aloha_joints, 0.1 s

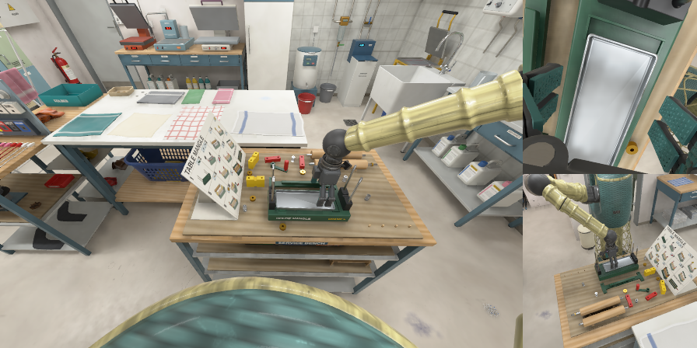R joints 128 32 39 121 -72 -52 -31, 620 -130 122, 0 0 -100, -99 -16 0, 104. Torso joints 663. Base. Camera 130 14 684, 69 12 -71, 17 -98 0
[2.240, 0.551, 0.683, 2.112, -1.256, -0.902, -0.537, 0.93, 0.663, 0.000, 0.000, 0.000]

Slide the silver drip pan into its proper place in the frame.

[2.234, 0.546, 0.679, 2.110, -1.261, -0.895, -0.533, 0.93, 0.663, 0.000, 0.000, 0.000]
